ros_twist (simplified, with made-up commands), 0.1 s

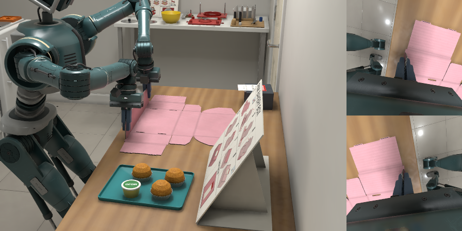R 366 -191 45, 0 -20 -98, -100 0 0, 2. L 372 154 45, 1 21 -98, 100 -1 0, 2. Base. Camera 762 -1706 723, -14 92 -38, 99 15 0

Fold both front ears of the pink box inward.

right_twist: {linear: {x: 0.008, y: 0.005, z: 0.000}, angular: {x: -0.01, y: -0.02, z: 0.15}}
right_gripper: {position: 0.000}
left_twist: {linear: {x: 0.008, y: 0.006, z: 0.000}, angular: {x: 0.00, y: 0.01, z: -0.18}}
left_gripper: {position: 0.000}
cmd_vel: {linear: {x: 0.000, y: 0.000}, angular: {z: 0.00}}
